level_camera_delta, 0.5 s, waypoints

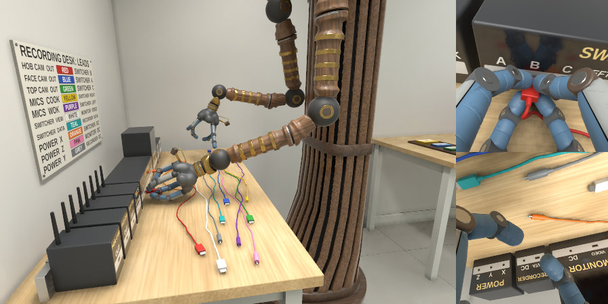R -168 306 1487, -42 90 -7, -70 -37 -61, 34, tips 0 -27 163, 144 0 159, 0 27 163, -144 0 159. L -299 390 968, -92 37 -11, -37 -76 54, 13, tips 0 15 177, 16 4 178, 1 -17 179, -18 -1 178. Base. Camera 436, -1 25 97, 100 3 0

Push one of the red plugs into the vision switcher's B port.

R500500500500500500501t500500500i502500498m499500499r498500499 L488506500500501499488t500486491i476496485m499524484r524501485 B500500500
